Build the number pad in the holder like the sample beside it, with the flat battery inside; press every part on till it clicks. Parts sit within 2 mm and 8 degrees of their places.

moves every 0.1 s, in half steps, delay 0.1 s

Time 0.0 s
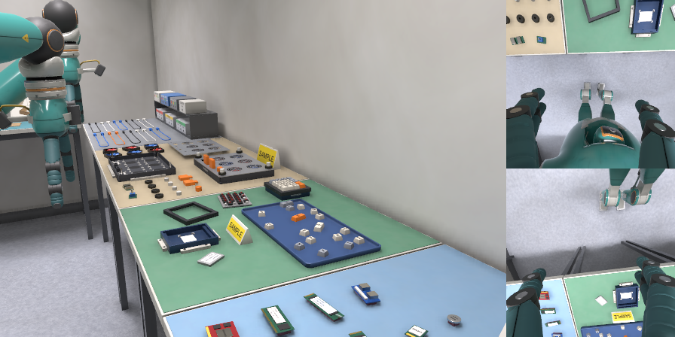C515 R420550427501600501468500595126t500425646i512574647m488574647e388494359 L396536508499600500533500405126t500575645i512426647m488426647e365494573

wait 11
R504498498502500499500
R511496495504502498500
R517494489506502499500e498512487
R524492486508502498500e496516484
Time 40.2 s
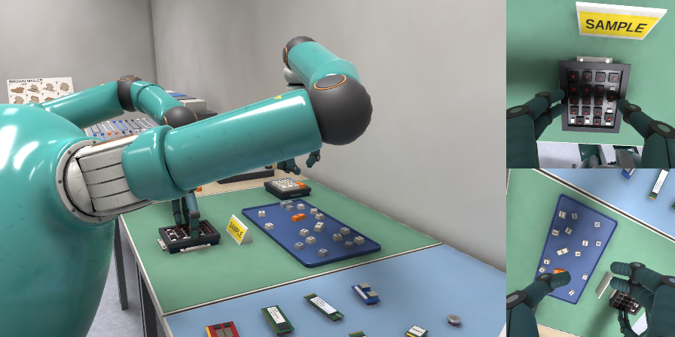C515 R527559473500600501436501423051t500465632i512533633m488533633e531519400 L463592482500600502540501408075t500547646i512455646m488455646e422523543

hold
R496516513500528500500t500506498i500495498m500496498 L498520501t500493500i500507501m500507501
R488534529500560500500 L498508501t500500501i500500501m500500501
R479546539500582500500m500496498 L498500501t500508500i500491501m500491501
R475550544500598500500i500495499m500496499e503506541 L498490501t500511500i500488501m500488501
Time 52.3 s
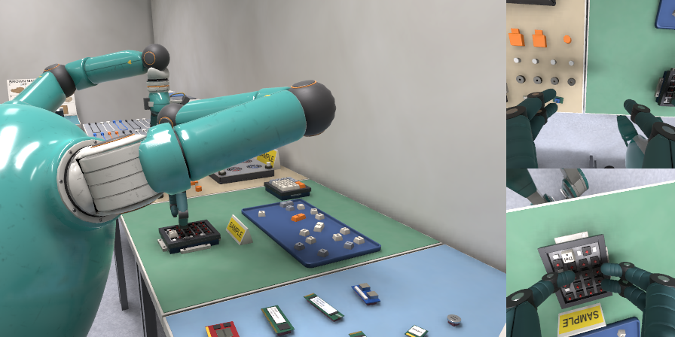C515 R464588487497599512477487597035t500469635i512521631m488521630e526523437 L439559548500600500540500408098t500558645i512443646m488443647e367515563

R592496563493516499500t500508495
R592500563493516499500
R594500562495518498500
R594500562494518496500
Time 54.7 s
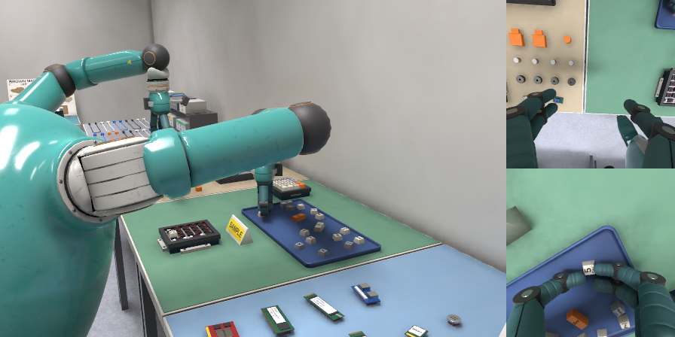C515 R508599517500600500508500600009t500485630i512512631m488511631e525532444 L439560548500600500540500408098t500558645i512443646m488443647e367515563

R498480501500494500500i500497498
R494458496500482500500t500504498i500496498m500498499
R477450485500458500500e502468490
R456454471500434500500
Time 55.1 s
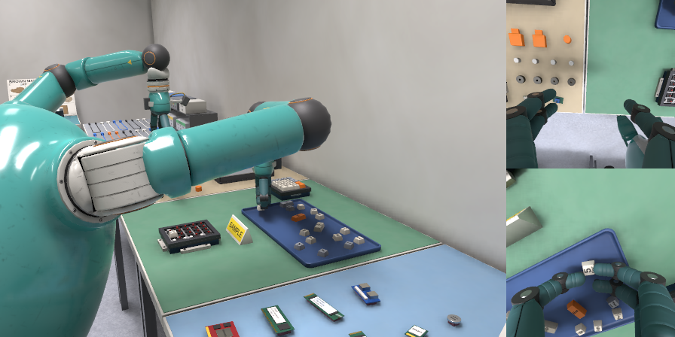C515 R506592515500600500491500600008t500485629i512512631m488509629e525528443 L439560548500600500540500408098t500558645i512443646m488443647e367515563

R438470457500418500500t500503499
R425488448500410500500
R419498445499408503500e504494487
R417500446499406503500
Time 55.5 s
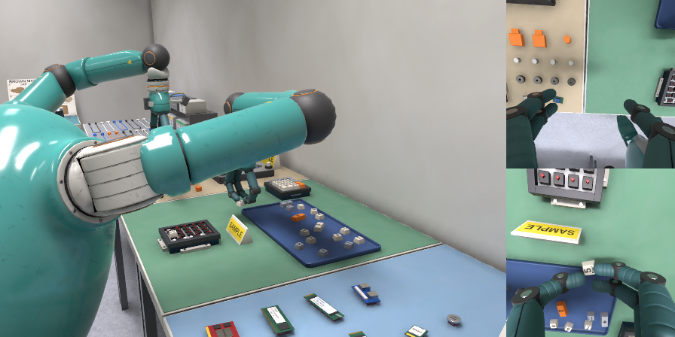C515 R490588504500600500432500573008t500485630i512512631m488509629e526526439 L439559548500600500540500408098t500558645i512443646m488443647e367515563

R419500445498406501500
R419500445498406501500
R419500446498408501500e494498514
R423502449499412503500e491496518
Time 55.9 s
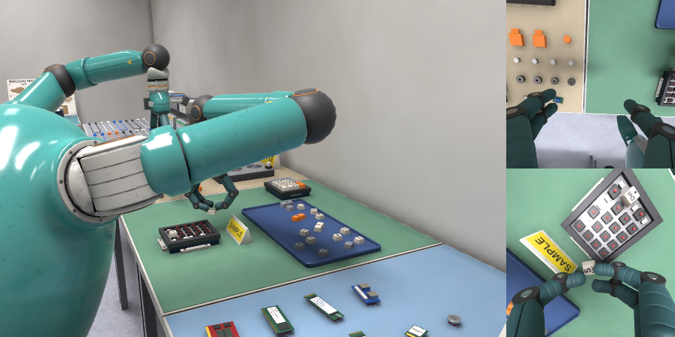C515 R472588492501600500401501510008t500485630i512512631m488509629e525526440 L439559548500600500540500408098t500558645i512443646m488443647e367515563

R439508459499430503500
R459512471500450500500
R479510486500474500500
R494504496
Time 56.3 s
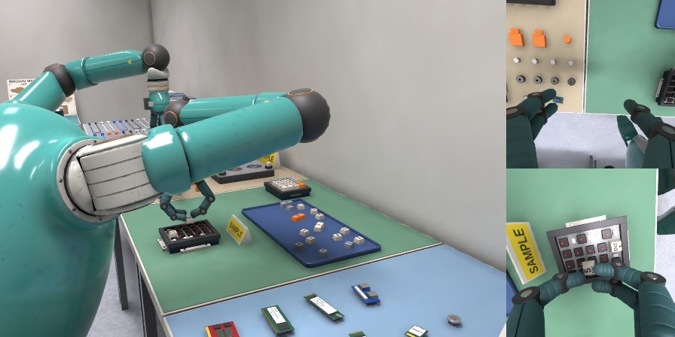C515 R462590486501600501404501471008t500485630i512512631m488509629e524527444 L439560548500600500540500408098t500558645i512443646m488443647e367515563

hold
hold
R498504501500502500500
R498510501500504500500
R497512499
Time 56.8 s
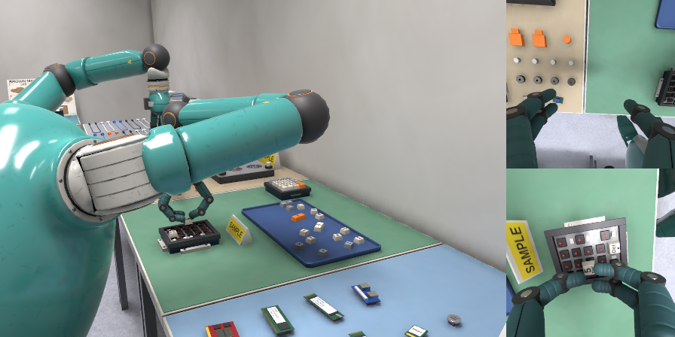C515 R462591486500600500404500472008t500485630i512512631m488509629e524527444 L439560548500600500540500408098t500558645i512443646m488443647e367515563

R500512500
hold
R500502500
hold
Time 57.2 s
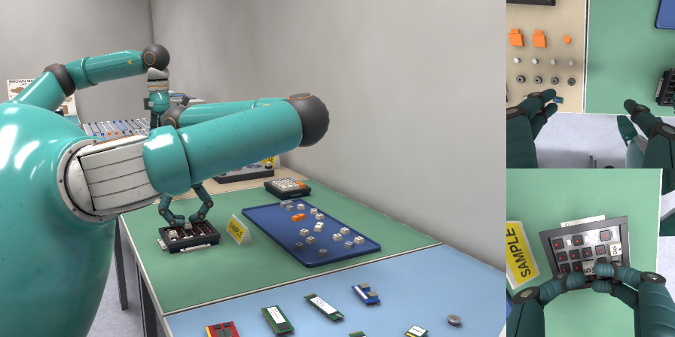C515 R462593486500600500404500472008t500485630i512512631m488509629e524528445 L439560548500600500540500408098t500558645i512443646m488443647e367515563

hold
R500502500i500496498m500499500
Rt500501500i500499500
R500502500t500499500i500501500m500501500
Rt500497500i500502500m500503500
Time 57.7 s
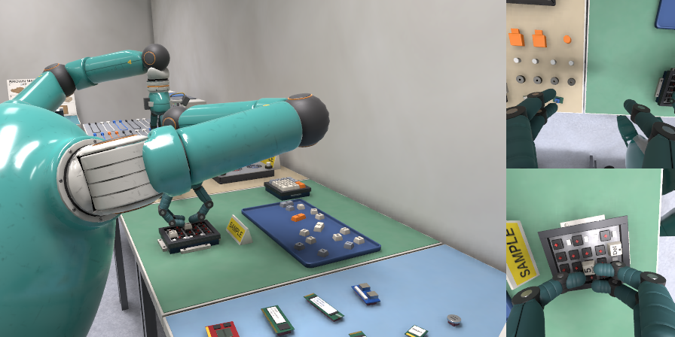C515 R462593486500600500404500472008t500485630i512512631m488508629e524529445 L439560548500600500540500408098t500558645i512443646m488443647e367515563

Rt500496500i500504500m500505500
Ri500505500m500508501
hold
hold
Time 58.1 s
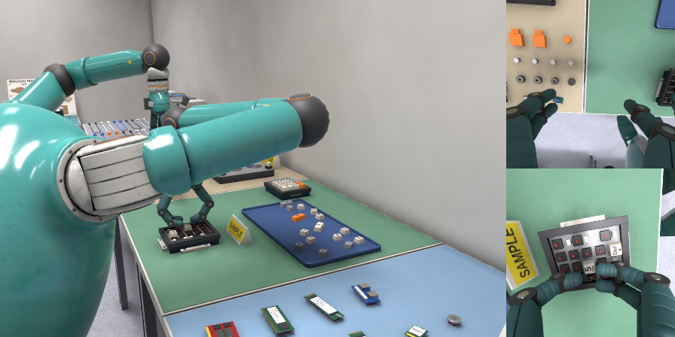C515 R462593486500600500404500472017t500481630i512516631m488515630e524529445 L439560548500600500540500408098t500558645i512443646m488443647e367515563

R496494497497500508500
R494490492496500515500
R488492486495500521500
R483500484493500521500
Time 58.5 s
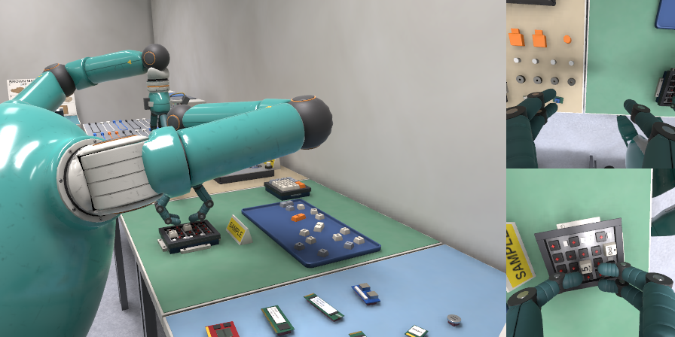C515 R460592484491600498404490472019t500481630i512517631m488517630e526530441 L439560548500600500540500408098t500558645i512443646m488443647e367515563

R486512489496500513500
R495520494
R496524497
R496526497
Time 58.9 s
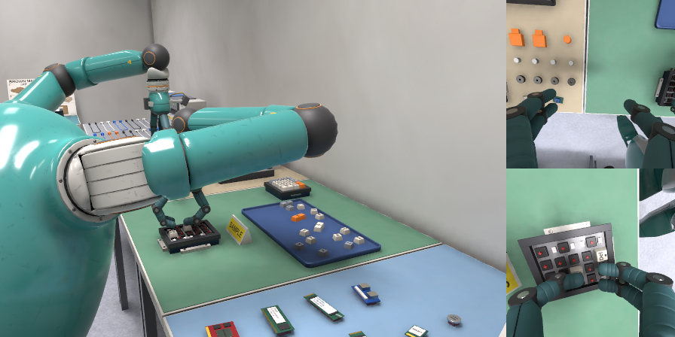C515 R458593483485599496405485473017t500483626i512517631m488517630e527533440 L439559548500600500540500408098t500558645i512443646m488443647e367515563

R496524496t500497504
Rt500497506
Rt500496508
Rt500495509
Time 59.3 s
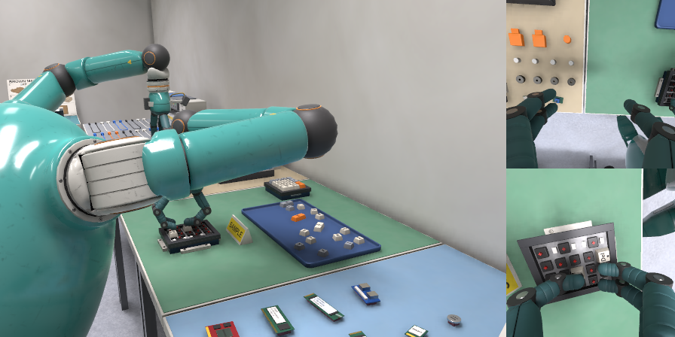C515 R459594483486599497405486473016t500484625i512517631m488517630e527533440 L439560548500600500540500408098t500558645i512443646m488443647e367515563

R496516496497500504500t500490509i500504499m500504500
R504496494497506504500t500489509
R520474490496516502500t500488509e512480470
R562470485499536498500t500489507e523472430
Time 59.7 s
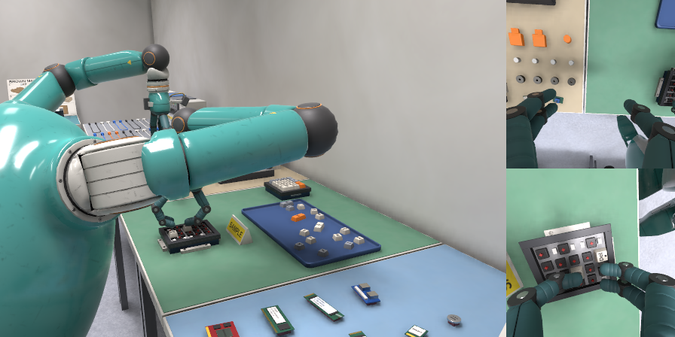C515 R460591482486599497404485478028t500476633i512521630m488520630e528531438 L439560548500600500540500408098t500558645i512443646m488443647e367515563

R597478478502552495500t500498500e526476400
R612490473499558494500t500504496e524484387
R614498472498560492500t500506495e514486394
R616500473498560492500
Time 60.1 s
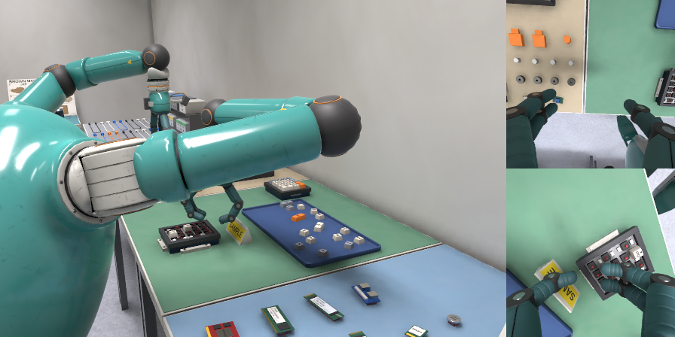C515 R483588477490599502403489520028t500476631i512521630m488521630e533527414 L439559548500600500540500408098t500558645i512443646m488443647e367515562

R616500473496560493500
R615500476496558491500
R615500476496558491500
R613506475495558494500
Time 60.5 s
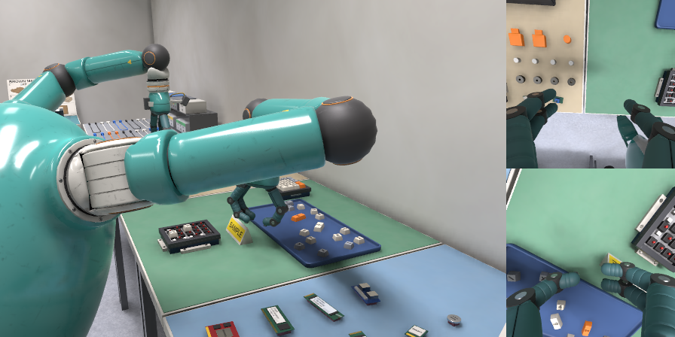C515 R510588471496600503421495561026t500478630i512521630m488521630e532525398 L439560548500600500540500408098t500558645i512443646m488443647e367515563

R605514477495556494500
R572530484495544494500
R537540493496530497500
R513528498499516498500
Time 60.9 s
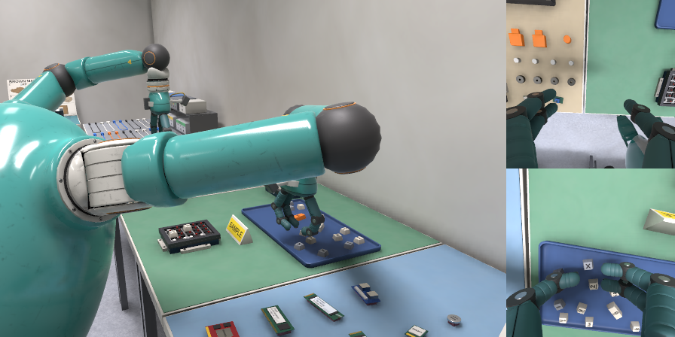C515 R526594467499600500446500584026t500478630i512521630m488521630e532527393 L439560548500600500540500408098t500558645i512443646m488443647e367515562

hold
R500500500
R500500500
R501502502t500503500i500496501m500496501
R502512504500498500500t500504500e500496504
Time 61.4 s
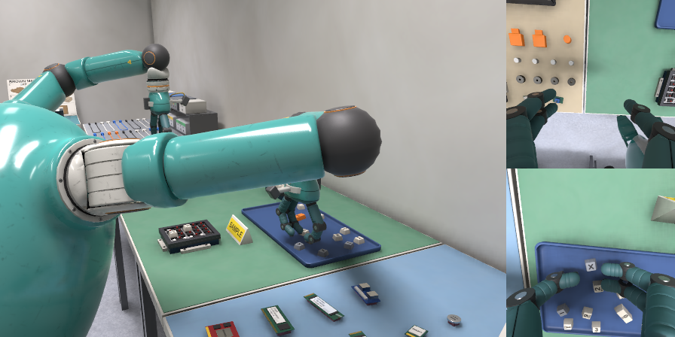C515 R526595467500600500448500585026t500478630i512521630m488521630e532528393 L439559548500600500540500408098t500558645i512443646m488443647e367515563

R504522503500496500500t500504500i500495500m500495500
R504520503500496500500t500504500i500494500m500494500
R500514500t500503500i500494500m500495500
Rt500503500i500495500m500495500
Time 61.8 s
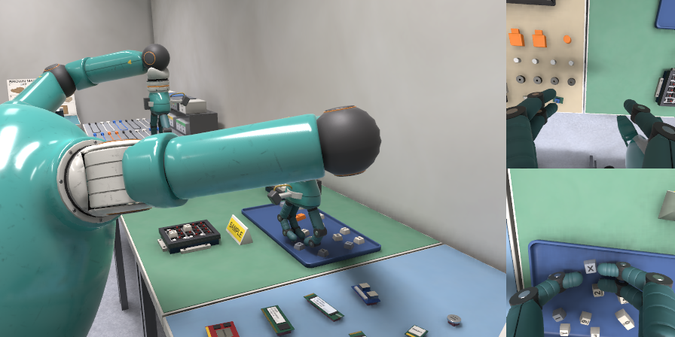C515 R527599468500600500446500584015t500482630i512515631m488515631e532528394 L439559548500600500540500408098t500558645i512443646m488443647e367515563

Rt500504500i500496500m500496500
Rt500504500
Rt500502500i500499500
Rt500501498i500497498m500499499
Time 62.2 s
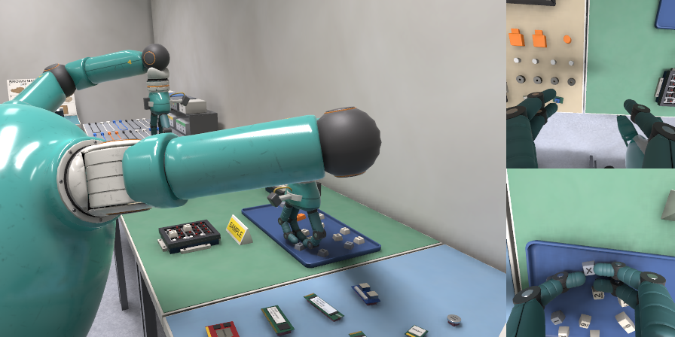C515 R527599468500600500446500584009t500485631i512512632m488510631e532528394 L439559548500600500540500408098t500558645i512443646m488443647e367515563

R500498500t500502497i500496497m500498498
R498476501500502500500
R488450504500504500500t500504498i500495498m500497499
R455446513500508500500
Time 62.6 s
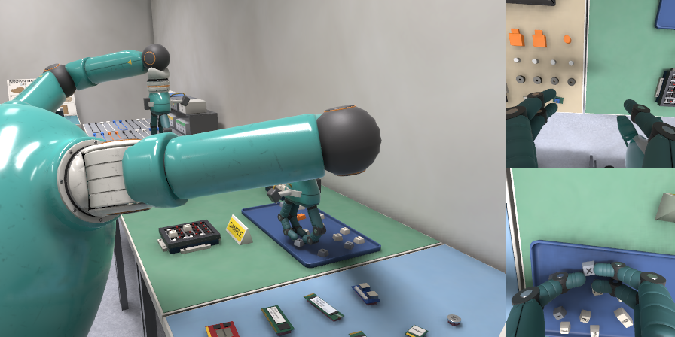C515 R526594468500600500447500585008t500485629i512512631m488508629e532527394 L439560548500600500540500408098t500558645i512443646m488443647e367515563

R423458525499514498500
R402478531499516498500
R394494533500516500500e504492565
R392500534500516500500
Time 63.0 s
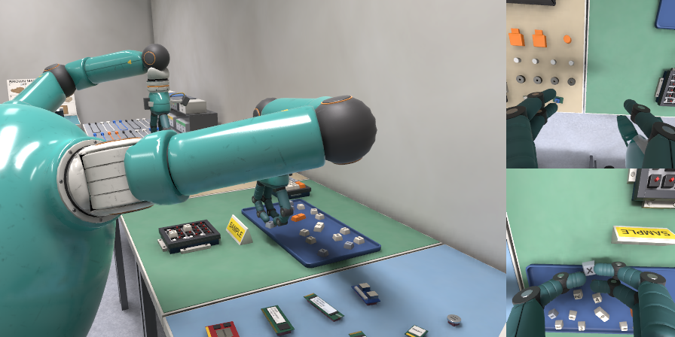C515 R506588474501600500457500590007t500486629i512512632m488507629e533525405 L439560548500600500540500408098t500558645i512443646m488443647e367515563

R394500533500516500500
R395500532501514502500
R401502530501514502500
R420508524499512503500
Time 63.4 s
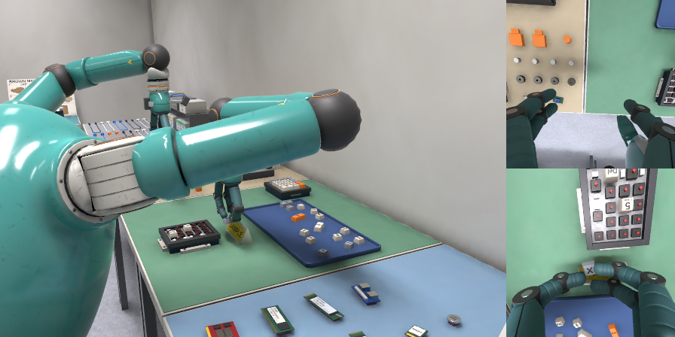C515 R483588481501600500467500594007t500486629i512512632m488507629e531525424 L439560548500600500540500408098t500558645i512443646m488443647e367515563

R446512518498510501500e488502553
R473510509e493494526
Re498494505
hold
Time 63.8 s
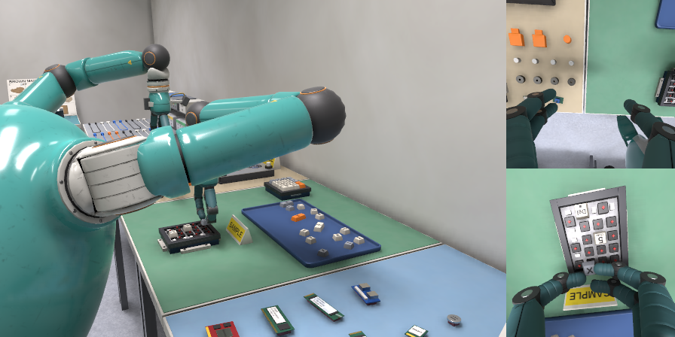C515 R475590483500600499471501596007t500486629i512512632m488507629e528524432 L439559548500600500540500408098t500558645i512443646m488443647e367515562

hold
hold
hold
R501504502
R500508504
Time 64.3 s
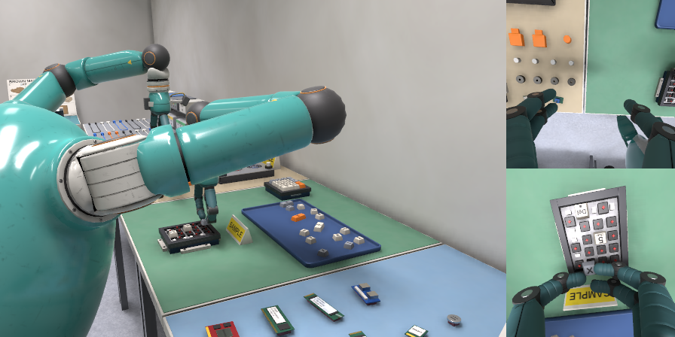C515 R475590483500600499471501596007t500486629i512512632m488507629e529525432 L439560548500600500540500408098t500558645i512443646m488443647e367515563

R499512503t500502499i500494496
R500510500
R500506500
hold
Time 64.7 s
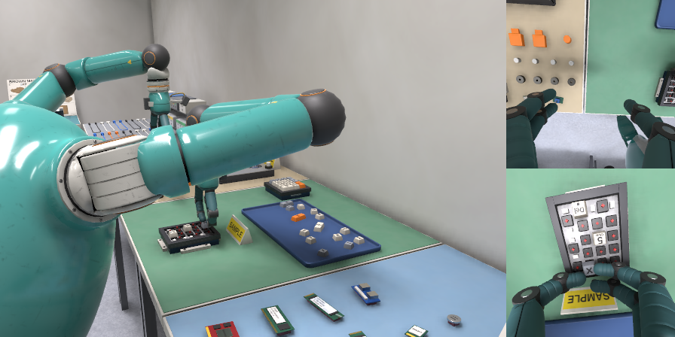C515 R475592484500600499471501596007t500485630i512511631m488507629e529526433 L439560548500600500540500408098t500558645i512443646m488443647e367515563

hold
hold
R500502500t500502499i500497499
R499504503t500501500i500500501
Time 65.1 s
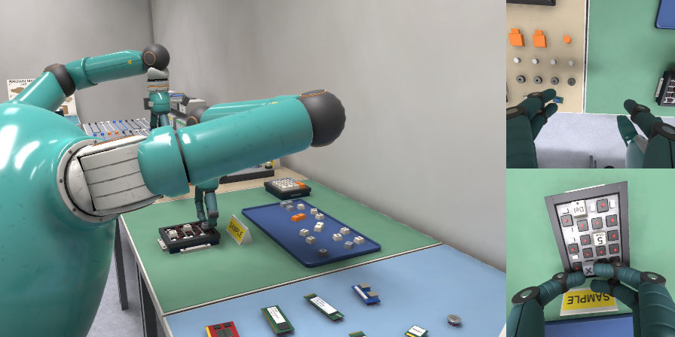C515 R475593484500600499471501596007t500485630i512511630m488507629e529526433 L439560548500600500540500408098t500558645i512443646m488443647e367515563

Rt500498500i500502500m500502500
Rt500497500i500503500m500503500
Rt500494500i500506500m500509501
Rt500497500i500505500m500509501
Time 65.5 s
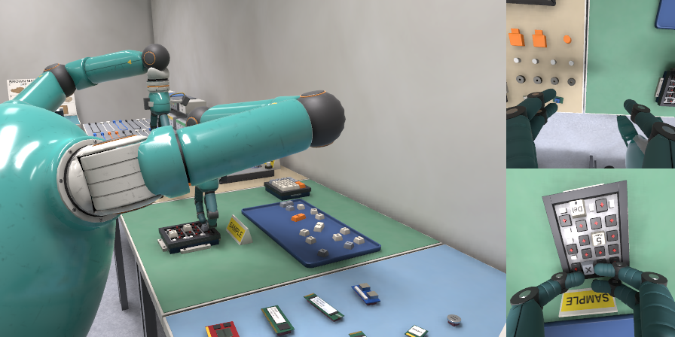C515 R475593484500600499471501596013t500482630i512514631m488510629e529526433 L439560548500600500540500408098t500558645i512443646m488443647e367515563

hold
hold
R496494502508500503500t500501500
R494488505516500505500
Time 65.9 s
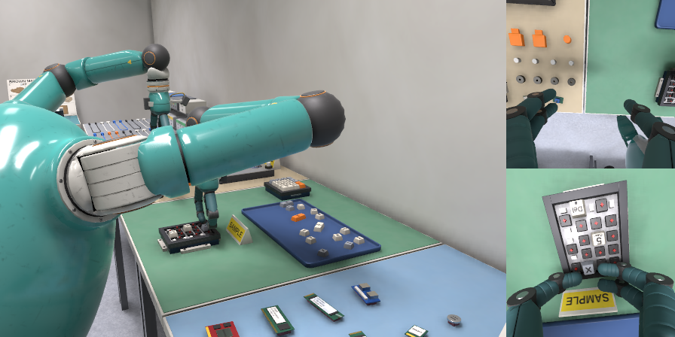C515 R475593485499600502471498596019t500481630i512518631m488517630e529526432 L439560548500600500540500408098t500558645i512443646m488443647e367515563

R487492511521500505500
R484500517521500505500
R487512513513500504500
R495522507
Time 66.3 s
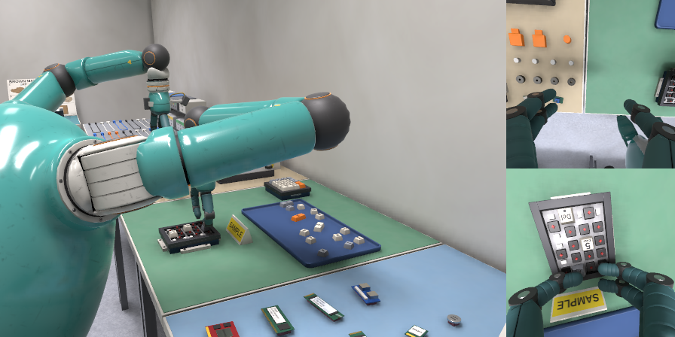C515 R472592488496599515471484594018t500482629i512518631m488517630e530528429 L439560548500600500540500408098t500558645i512443646m488443647e367515563

R499526503
R501528502
Rt500495505
R500522500t500494507
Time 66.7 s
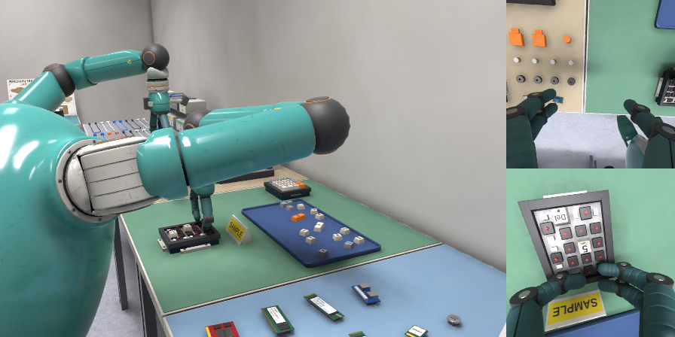C515 R472594488496599515471484594015t500486625i512518631m488517630e530529430 L439559548500600500540500408098t500558645i512443646m488443647e367515562

Rt500493508
Rt500492509
R503516501t500487509i500504500m500505501
R511496499501508502500t500485510
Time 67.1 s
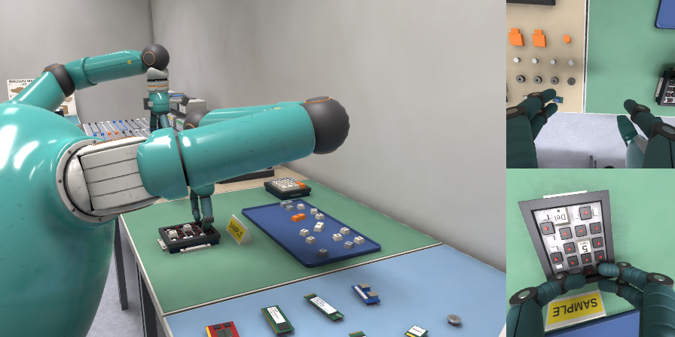C515 R472594488496599515471485594016t500485626i512518631m488518630e530529430 L439560548500600500540500408098t500558645i512443646m488443647e367515563

R528474497498520501500t500484509m500504500
R568470493496538500500t500486507
R603478491493556499500t500497500
R619490487491564500500t500506496
